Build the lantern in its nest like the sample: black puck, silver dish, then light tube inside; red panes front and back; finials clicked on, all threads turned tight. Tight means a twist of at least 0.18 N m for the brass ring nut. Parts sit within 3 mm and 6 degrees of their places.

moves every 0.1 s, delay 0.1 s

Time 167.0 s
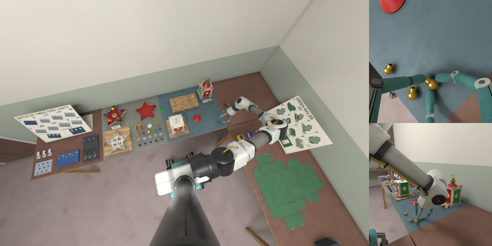C569 R585781367457589483583546533020t500484700i515507699m485508699e628666305

Rt500504498i495498498m505498498
Rt500505498i494497497m506497497
Rt500506499i493497498m507496498
hold
hold
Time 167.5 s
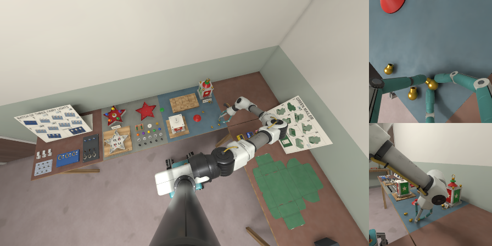C569 R585782367457589483583546533017t500485699i513507699m486507699e628666305

Rt500505498m507497498
hold
hold
hold
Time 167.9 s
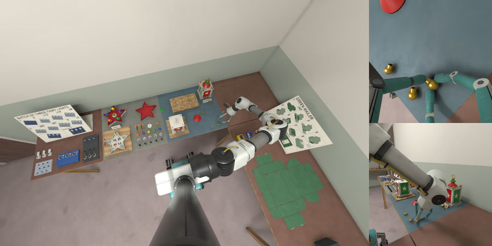C569 R585782367457589483583546533017t500486699i513507699m486507699e628666306

R499498499
R499496499
R499495499
R499493499
R498490498
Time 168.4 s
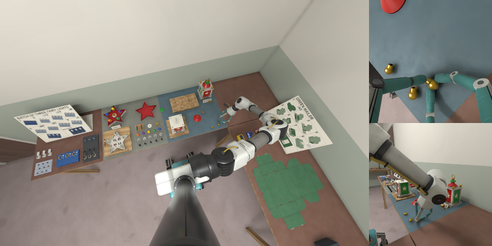C569 R585781367457589483583546533017t500486699i514507699m487508699e628666305

R496481498499501500500
R491473498497504499500
R476468498491512497500
R459467498485520495500
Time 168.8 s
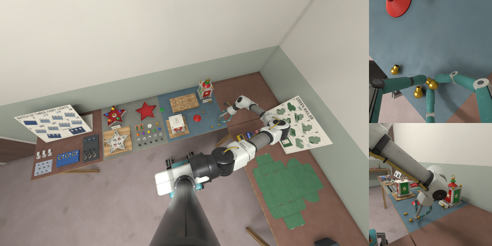C569 R584776367457589482583546531017t500486699i514507699m487508699e629664304

R445470497480527493500
R439472497477530492500
R437472496476531490500
R436473496476532489500i492497497
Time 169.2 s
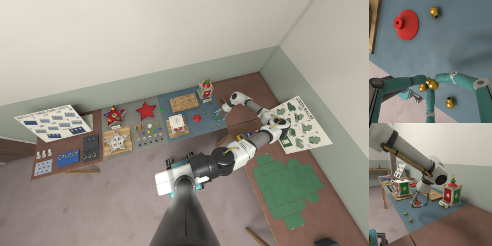C569 R569766366458588476590543498017t500486699i514507699m487508699e627663307

R436473496476532488500
R435473496476532488500e479503530
R436473496476531487500e476501532
R436474496476531486500
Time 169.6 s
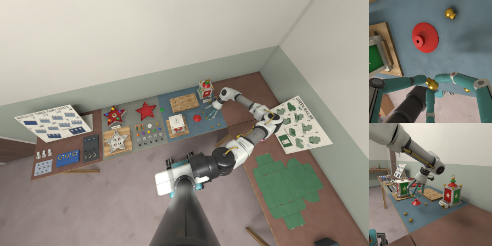C569 R547757365459585467586524455017t500486699i513507699m486508699e621665316

R436474496477531484500
R436474495477530484500
R436473496477530483500
R436473496477530482500
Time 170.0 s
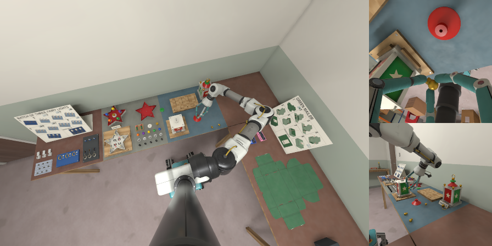C569 R526749363460582459566494425017t500486699i513507699m486508699e612665328

R436474496477530481500e459496534
R436474496478529481500
R436474496478528480500
R436474496478528479500
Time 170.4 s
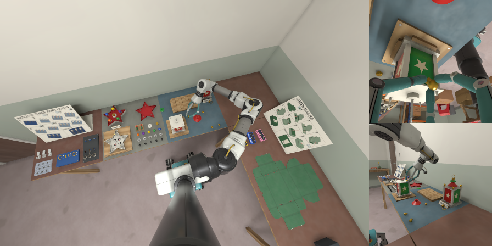C569 R505740361462578451532461414017t500486699i513507699m486508699e598664339

R436474495478528478500
R437477496479527478500
R441491495481525479500
R448507496483521481500
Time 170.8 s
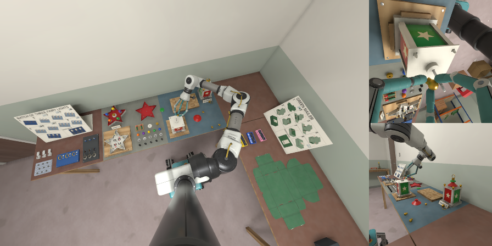C569 R484731360464574443492437423017t500486699i513507699m486508699e581662349

R465520497489515487500
R481525498494508493500
R494519498
R499510498
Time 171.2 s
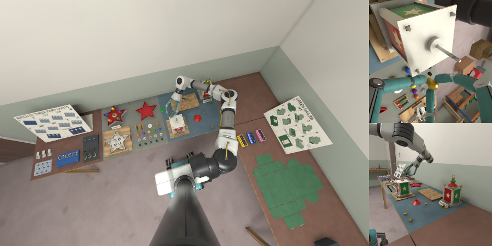C569 R471736359465571438467429438017t500486699i513507699m486508699e568665353

hold
hold
hold
R500486499500500499500e501490501
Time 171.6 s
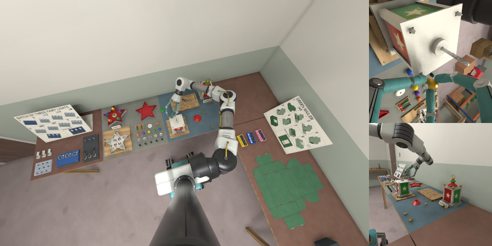C569 R471738359465571438466429438017t500486699i513507699m486508699e568667353

R504476500501501498500
R521476504504502492500
R541488507507504486500
R557502511509505481500t500504499i493497498m508496497
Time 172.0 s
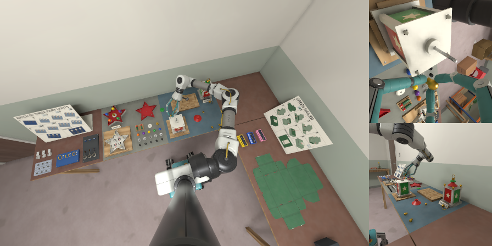C569 R475733360468574441462432437017t500486699i513507699m486508699e570662353

R564512513511506478500
R567518513512507477500
R568520513513507477500
R568520513513507478500
